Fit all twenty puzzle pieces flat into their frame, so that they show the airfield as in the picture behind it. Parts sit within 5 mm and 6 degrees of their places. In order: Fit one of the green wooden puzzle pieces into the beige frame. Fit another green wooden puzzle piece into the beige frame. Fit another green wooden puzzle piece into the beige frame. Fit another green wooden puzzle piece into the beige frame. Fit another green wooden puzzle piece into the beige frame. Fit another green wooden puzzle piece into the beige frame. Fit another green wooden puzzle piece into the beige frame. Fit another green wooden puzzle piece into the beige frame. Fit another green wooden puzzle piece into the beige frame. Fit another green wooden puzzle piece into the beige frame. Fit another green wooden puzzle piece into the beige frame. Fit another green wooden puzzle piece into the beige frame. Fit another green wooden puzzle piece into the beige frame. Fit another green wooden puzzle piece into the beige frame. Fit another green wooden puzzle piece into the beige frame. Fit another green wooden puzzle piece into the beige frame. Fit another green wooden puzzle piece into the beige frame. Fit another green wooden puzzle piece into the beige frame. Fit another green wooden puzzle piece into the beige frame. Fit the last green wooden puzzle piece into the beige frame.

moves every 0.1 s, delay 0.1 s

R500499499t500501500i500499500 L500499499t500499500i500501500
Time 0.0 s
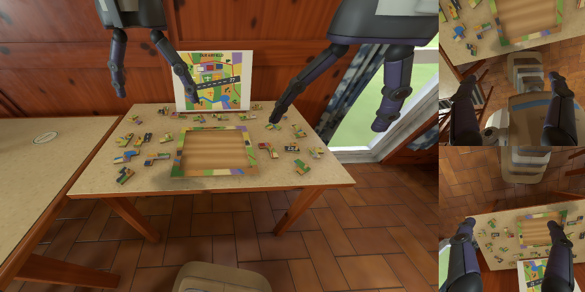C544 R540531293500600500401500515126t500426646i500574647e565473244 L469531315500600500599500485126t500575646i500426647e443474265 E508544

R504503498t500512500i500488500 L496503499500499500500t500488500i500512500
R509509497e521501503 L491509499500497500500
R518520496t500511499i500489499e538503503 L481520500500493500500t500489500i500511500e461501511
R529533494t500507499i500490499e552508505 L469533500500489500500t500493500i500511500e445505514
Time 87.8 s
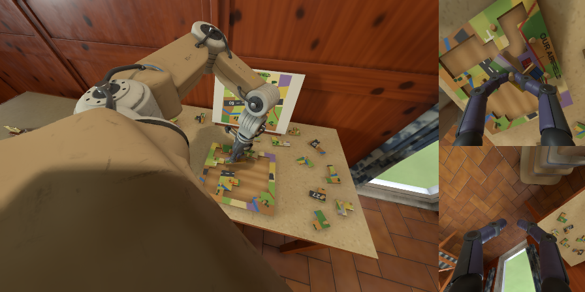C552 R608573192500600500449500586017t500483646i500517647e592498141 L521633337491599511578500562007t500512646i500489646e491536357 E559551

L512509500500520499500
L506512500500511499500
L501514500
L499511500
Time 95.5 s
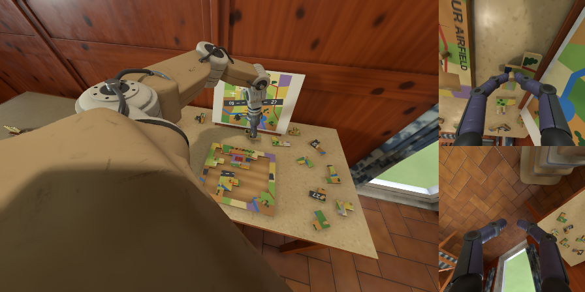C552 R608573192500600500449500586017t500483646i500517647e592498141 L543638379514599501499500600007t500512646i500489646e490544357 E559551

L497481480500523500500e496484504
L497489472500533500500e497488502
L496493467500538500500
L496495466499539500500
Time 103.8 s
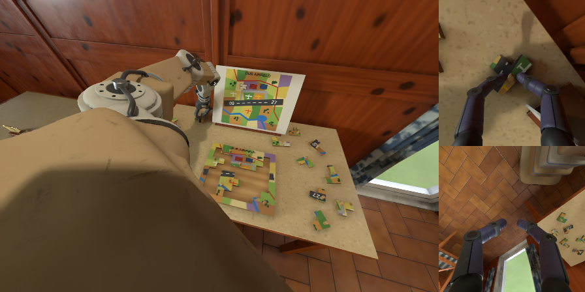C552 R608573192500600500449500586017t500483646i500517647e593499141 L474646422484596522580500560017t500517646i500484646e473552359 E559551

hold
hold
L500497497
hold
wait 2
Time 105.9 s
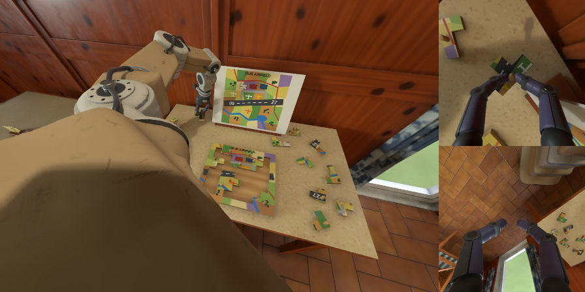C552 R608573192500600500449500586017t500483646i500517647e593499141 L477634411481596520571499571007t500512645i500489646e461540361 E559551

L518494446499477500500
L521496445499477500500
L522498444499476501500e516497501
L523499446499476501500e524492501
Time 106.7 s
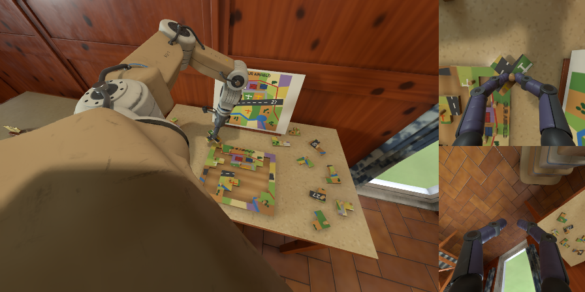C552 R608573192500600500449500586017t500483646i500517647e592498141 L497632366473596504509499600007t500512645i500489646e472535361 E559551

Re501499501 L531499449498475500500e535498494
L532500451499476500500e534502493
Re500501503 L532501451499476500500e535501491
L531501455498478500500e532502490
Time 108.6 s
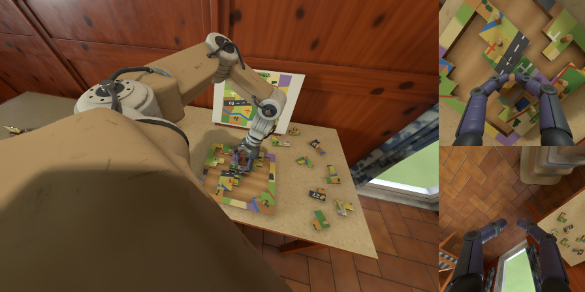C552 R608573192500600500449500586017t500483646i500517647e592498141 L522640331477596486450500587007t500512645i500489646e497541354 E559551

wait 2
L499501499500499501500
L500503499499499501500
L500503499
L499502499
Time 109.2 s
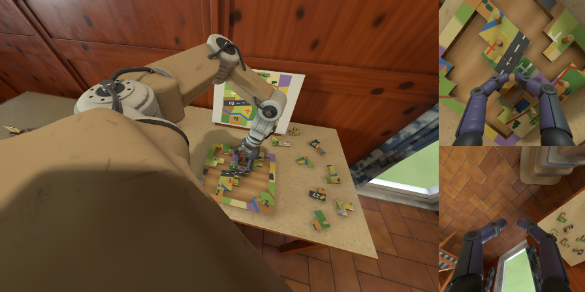C552 R608573192500600500449500586017t500483646i500517647e592498141 L522642331476596485449501586007t500512645i500489646e498542353 E559551

L499503499
L499504500
L498504500
L498503500
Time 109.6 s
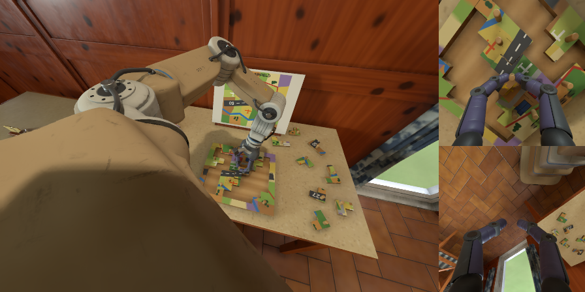C552 R608573192500600500449500586017t500483646i500517647e592498141 L522644331476596485449501586007t500512645i500489646e498543353 E559551

hold
L499501500
hold
hold
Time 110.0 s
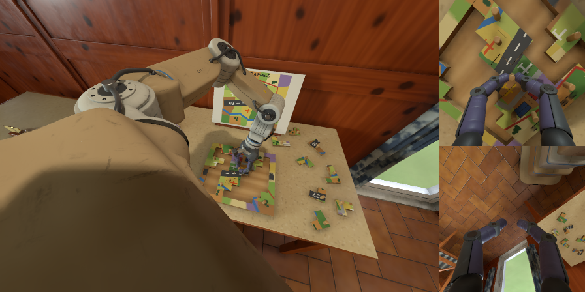C552 R608573192500600500449500586017t500483646i500517647e592498141 L522645331476596485449501586007t500512645i500489646e498544353 E559551

hold
Lt500495498i500508497
Lt500499500i500501500
Lt500502500i500498500
Lt500504500i500496500
hold
Li500498500
Lt500501500
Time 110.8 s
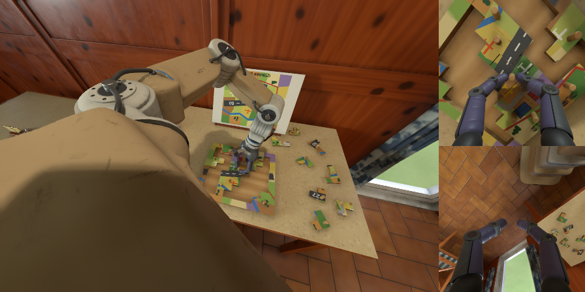C552 R608573192500600500449500586017t500483646i500517647e592498141 L522645331476596485449501586015t500516645i500485646e498544353 E559551

Lt500499500i500499500
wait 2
L499492499
L499480499
L495474501t500501500
L488478503501501500500t500502500i500499500
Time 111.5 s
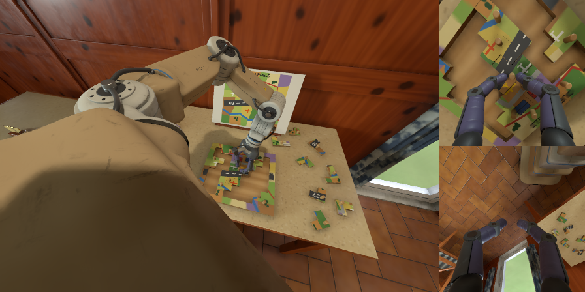C552 R608573192500600500449500586017t500483646i500517647e592498141 L522640331476596485449501586015t500515645i500484646e496540355 E559551

L475483508501501498500
L459488513501502497500
L448493514501503496500
L443496513502503496500e441495511
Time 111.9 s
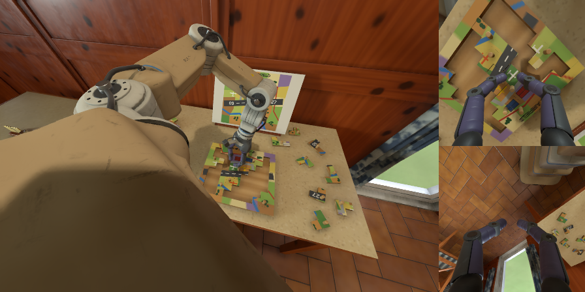C552 R608573192500600500449500586017t500483646i500517647e592498141 L506633336480597488452501588017t500517645i500483646e478537361 E559551

L443497511502503496500
L442498509502503496500
L442498507502502496500
L442499504503502496500
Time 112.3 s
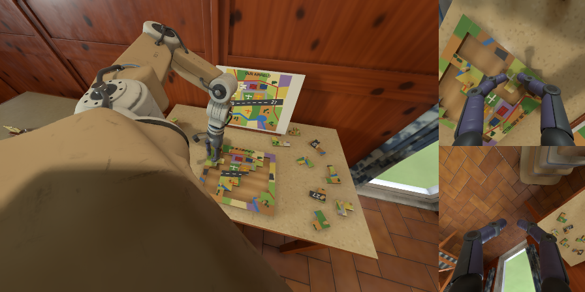C552 R608573192500600500449500586017t500483646i500517647e592498141 L481633341487599491455502590017t500517645i500483646e447538359 E559551

L442500501503503496500
Re501501502 L443499499502503496500e430503459
L442499497502502496500e436489452
L440499497504503496500e443484444
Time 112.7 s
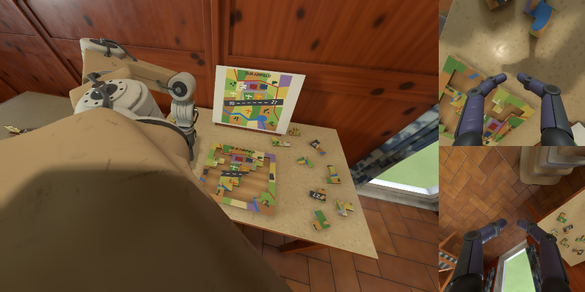C552 R608573192500600500449500586017t500483646i500517647e593499141 L457633341494600495459502591017t500517645i500483646e415539341 E559551

L444501495504503496500
L451503493503502497500
L461507493502502497500
L475514495e487505472
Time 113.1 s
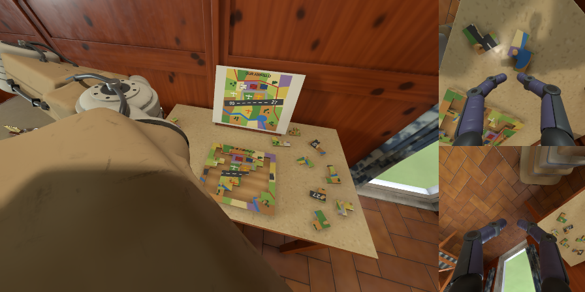C552 R608573192500600500449500586017t500483646i500517647e593499142 L437635340498600499462500592017t500517645i500483646e399534318 E559551

L487513497501501499500
L495506498
hold
hold
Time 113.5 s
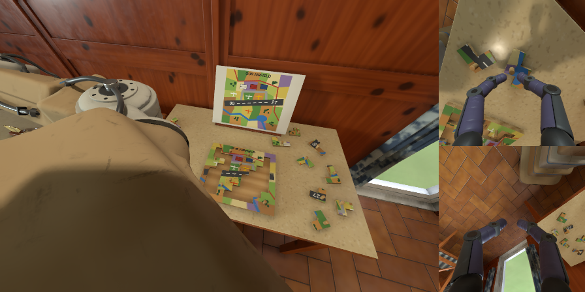C552 R609574192500600500449500586017t500483646i500517647e593499142 L432639339500600500463500593017t500517645i500483646e397536314 E559551

hold
hold
L500498500
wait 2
L500499499
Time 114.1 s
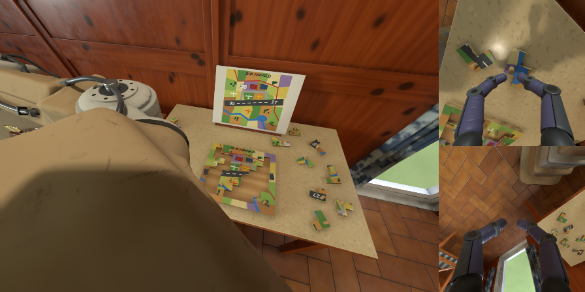C552 R609573192500600500449500586017t500483646i500517647e593499142 L433639339500600500463500593017t500517645i500483646e397536315 E559551

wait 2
L500506499
L500512498
L499513498
L499510499
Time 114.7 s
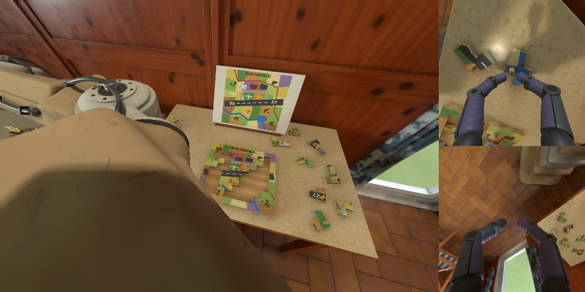C552 R609573192500600500449500586017t500483646i500517647e593499142 L433643339500600500463500593017t500517645i500483646e398539316 E559551

L500507499
L499504499
hold
hold
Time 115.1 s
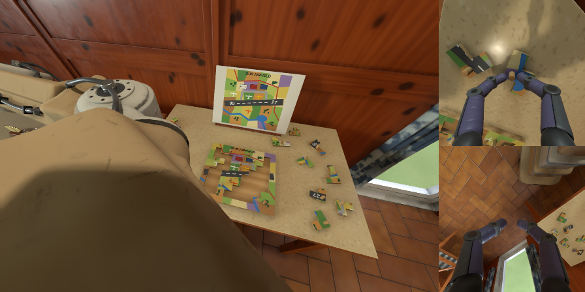C552 R609573192500600500449500586017t500483646i500517647e593499142 L433646339500600500463500593017t500517645i500483646e398540316 E559551

L500499499
hold
Lt500496500i500504500
hold
Li500504500
Lt500496500i500505500
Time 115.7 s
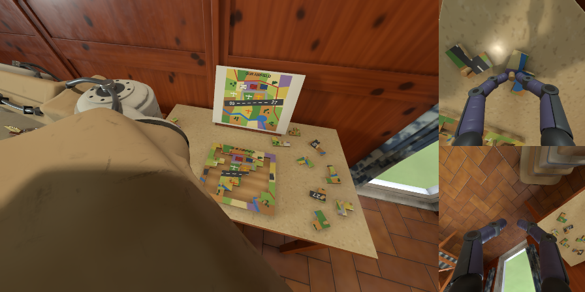C552 R609573192500600500449500586017t500483646i500517647e593499142 L433646339500600500463500593009t500513646i500487647e398541316 E559551

hold
Lt500499500i500503499
Lt500496498i500508496
Lt500492496i500514493
L500497499t500490495i500515493
L500487499t500490496i500515494
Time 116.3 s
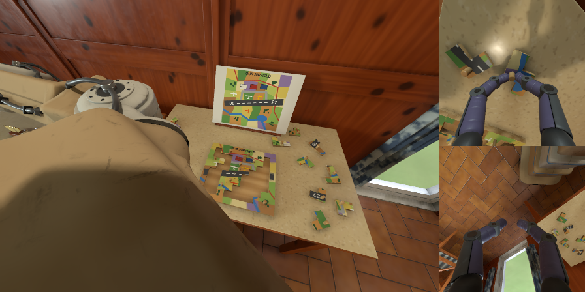C552 R609573192500600500449500586017t500483646i500517647e593499142 L433645339500600500463500593007t500512645i500489646e398540316 E559551

L501477499e498489495
L507473500
L517475503500501500500
L535482508500502500500
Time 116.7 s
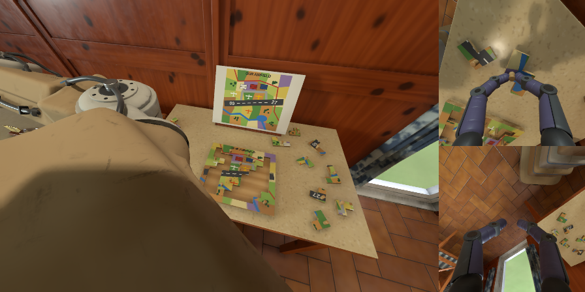C552 R609573192500600500449500586017t500483646i500517647e593499142 L438635340500600500464500593007t500512645i500489646e398535318 E559551

L551489511499502500500
L560494509499503500500e540509559
L563496504500503500500e550511558
L563497499500503500500e558510554
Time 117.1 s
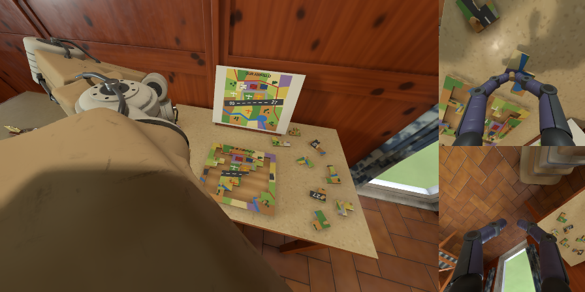C552 R608573192500600500449500586017t500483646i500517647e593499141 L461633343500600500468500595007t500512645i500489646e415538341 E559551

L562498493500503500500
L561498487500503499500
L560498481500503499500
L558498474500503500500
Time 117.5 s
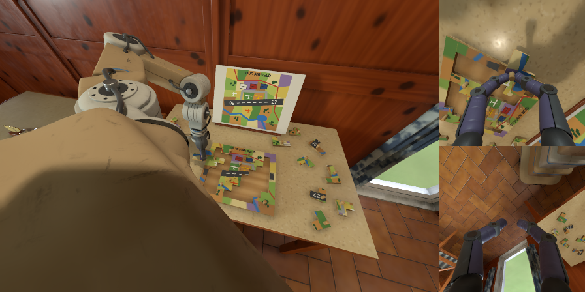C552 R608573192500600500449500586017t500483646i500517647e593498141 L491632337500600500473500596007t500512645i500489646e445541359 E559551

L557498468500503499500e584502511
L552498463500503499500e583496501
L549498458500503499500e584493491
L545499453500503500500e584492480
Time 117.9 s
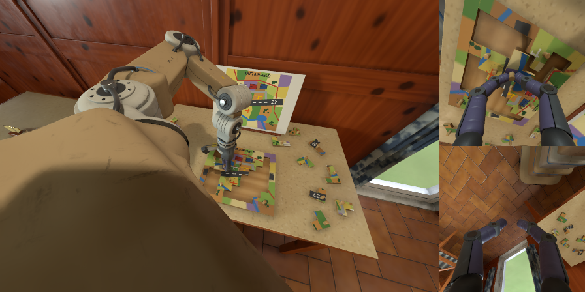C552 R608573192500600500449500586017t500483646i500517647e592498141 L511632323500600500476500597007t500512645i500489646e481540360 E559551

L540500451500503500500e576495472
L533501454499503499500
L526503458499503499500
L517507470
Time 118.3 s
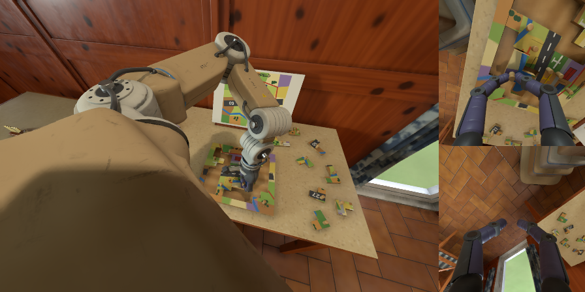C552 R608573192500600500449500586017t500483646i500517647e592499141 L526634304500600500481500598007t500512645i500489646e508540347 E559551

L509511481
L503513492
L500513498
L499508500
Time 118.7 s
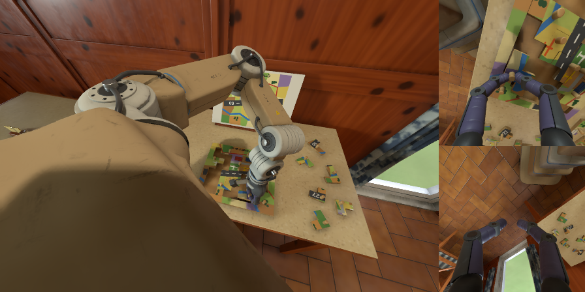C552 R608573192500600500449500586017t500483646i500517647e592499141 L529639299500600500481500598007t500512645i500489646e513546343 E559551

hold
hold
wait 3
L497499500
hold
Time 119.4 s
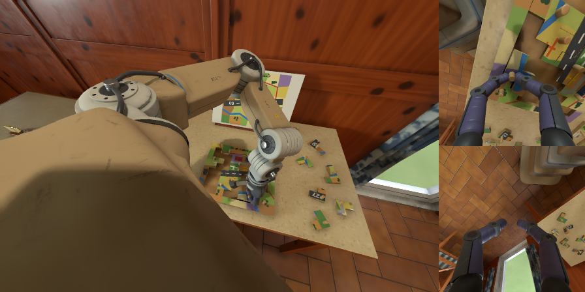C552 R608573192500600500449500586017t500483646i500517647e592499141 L528640299500600500481501598007t500512645i500489646e513546343 E559551

hold
hold
L499501500501500500500
L499503500501499500500
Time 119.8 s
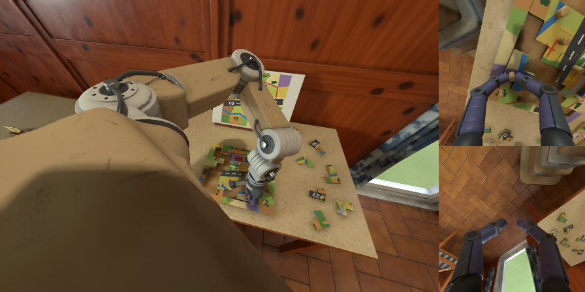C552 R608573192500600500449500586017t500483646i500517647e592499141 L528641299500600500481500598007t500512645i500489646e513547343 E559551

L499505500
L499506500
L499504499
L500502498
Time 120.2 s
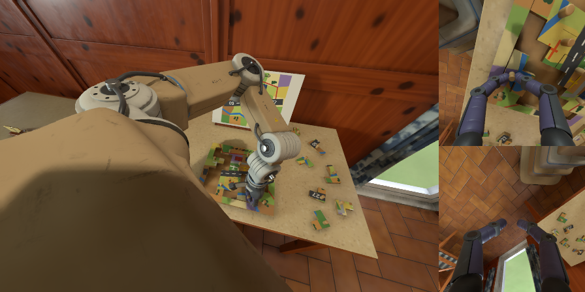C552 R608573192500600500449500586017t500483646i500517647e592499141 L528643298500600500480500598007t500512645i500489646e513549342 E559551

L500501498
L500501499
hold
L499501500
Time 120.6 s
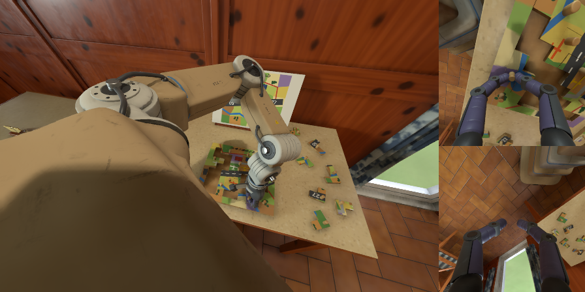C552 R608573192500600500449500586017t500483646i500517647e592499141 L529644298500600500480500598007t500512645i500489646e514549342 E559551

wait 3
Lt500495498i500507497
Lt500499500i500501500
Lt500502500i500498500
Lt500504500i500496500
hold
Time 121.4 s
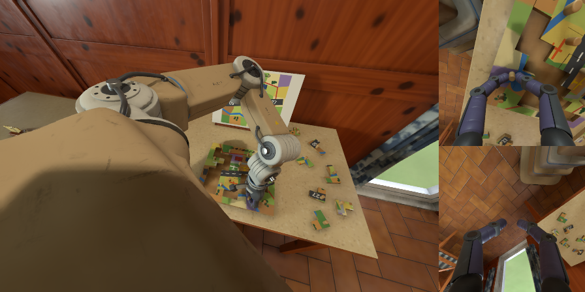C552 R608573192500600500449500586017t500483646i500517647e592499141 L529644298500600500480500598010t500514646i500487646e514550342 E559551

hold
Li500498500
hold
Lt500501500
Li500499500
L499493500
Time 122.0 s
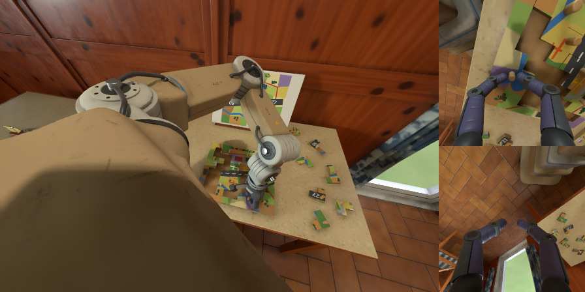C552 R608573192500600500449500586017t500483646i500517647e592499141 L529645298500600500480500598017t500517646i500484646e514550341 E559551

L499481500501500500500
L497475504
L494478511500501499500e492478510
L488484523500502498500e479479520
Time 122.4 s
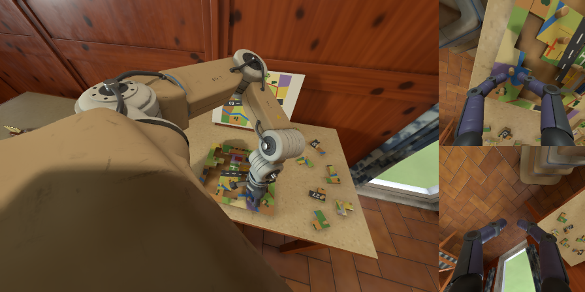C552 R608573192500600500449500586017t500483646i500517647e592499141 L528637299500600501480499598018t500518646i500483646e513542344 E559551

L479490538500503498500e459485532
L472494546499504497500
L467496550499505496500
L463497547500505496500
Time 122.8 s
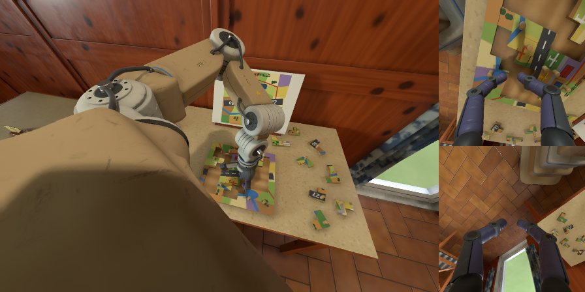C552 R608573192500600500449500586017t500483646i500517647e592498141 L519633316505600500486501599018t500518646i500483646e488538358 E559551

L460498544500505496500
L456499539500505497500
L451499534500505497500
L446499526500505496500
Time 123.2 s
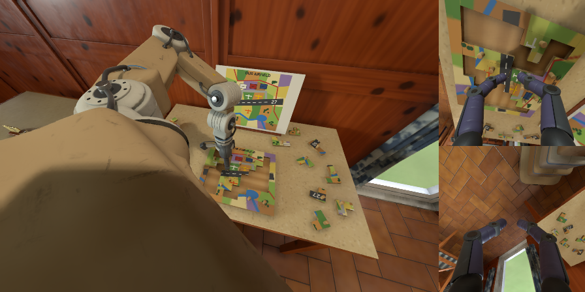C552 R608573192500600500449500586017t500483646i500517647e592498141 L502633334511599499493502600018t500518646i500483646e449539360 E559551

L442499517501505496500
L440499507501505496500
L441499496501505496500e428507441
L443499488501505496500e438505433
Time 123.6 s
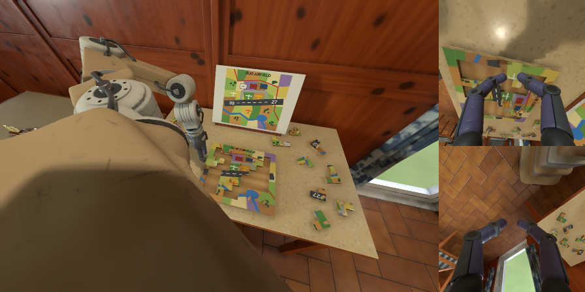C552 R608573192500600500449500586017t500483646i500517647e593498141 L477633340517599498501502600018t500518646i500483646e413541339 E559551

L445500480500505497500e450501430
L446500474500505497500e460492427
L449500470501505496500e473474433
L453502469501504496500e486463448
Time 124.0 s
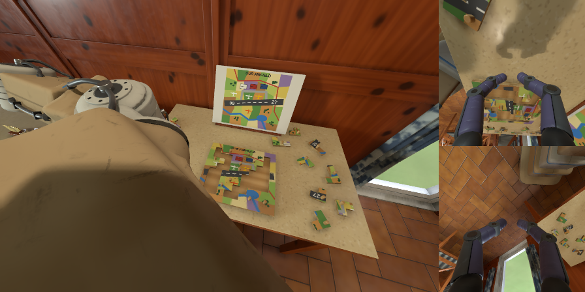C552 R608573192500600500449500586017t500483646i500517647e593498142 L454633332523597497508502600018t500518646i500483646e395537308 E559551

L459503471501504497500e495462465
L469507477501503498500e500473482
L479514484500502498500e500488495
L488514490e500500501
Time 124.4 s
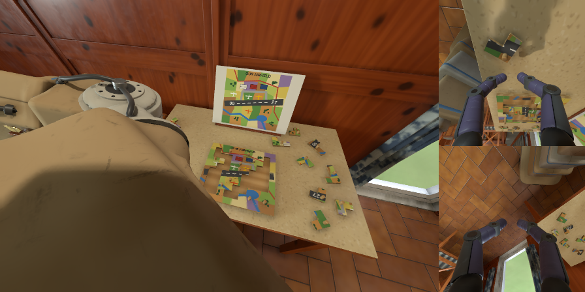C552 R608573192500600500449500586017t500483646i500517647e593499142 L438637320527596496514500599018t500518646i500483646e394526300 E559551

hold
hold
hold
hold
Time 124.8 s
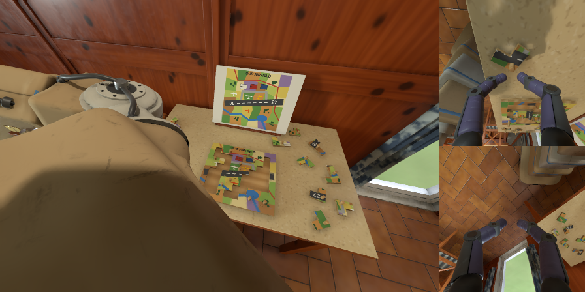C552 R609573192500600500449500586017t500483646i500517647e593499142 L436639319527596496514500599018t500518646i500483646e394526300 E559551

hold
hold
L500499500
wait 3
L500506500e501503508
L500513500e502506515
L500513500e502507514
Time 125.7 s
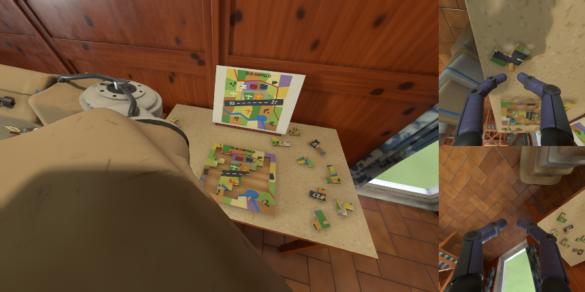C552 R609573192500600500449500586017t500483646i500517647e593499142 L437641319527596496514500599018t500518646i500483646e394528303 E559551

L500511499e501507509
L499507499e501504507
L499504499e501501506
Le502500506
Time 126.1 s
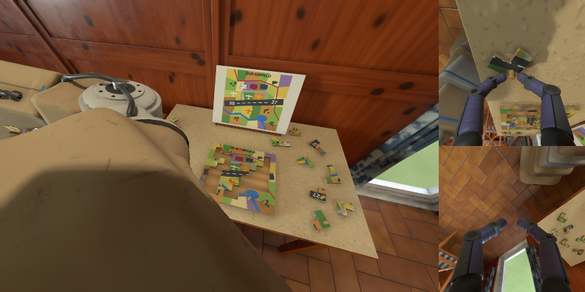C552 R609573192500600500449500586017t500483646i500517647e593499142 L437646319527596496514500599018t500518646i500483646e395530306 E559551

hold
L500499499
hold
hold
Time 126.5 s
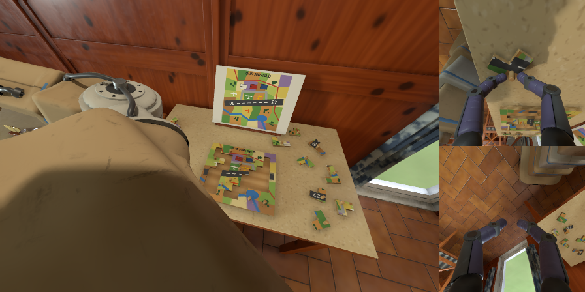C552 R609573192500600500449500586017t500483646i500517647e593499142 L437646319527596496514500599018t500518646i500483646e395529307 E559551

hold
Lt500496500i500504500
hold
Lt500496500i500504500
Lt500496500i500505500
Lt500496500
